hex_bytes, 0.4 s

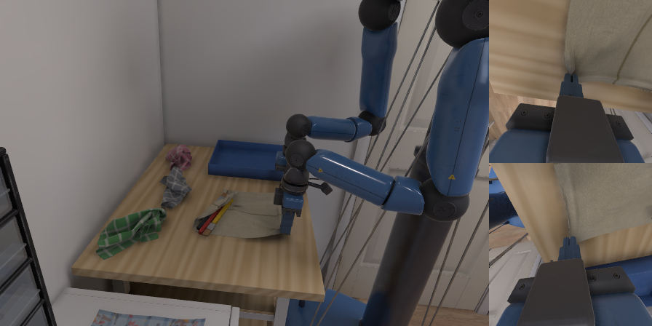R 173 548 939, -6 100 0, -99 -6 9, 1. L 149 546 720, -5 100 0, 9 0 100, 2. Base. Camera 583, 3 44 90, 100 -6 0

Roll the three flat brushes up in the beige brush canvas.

8386918BB8A97F8801FFF6857C28B27F7773802FFF800800800
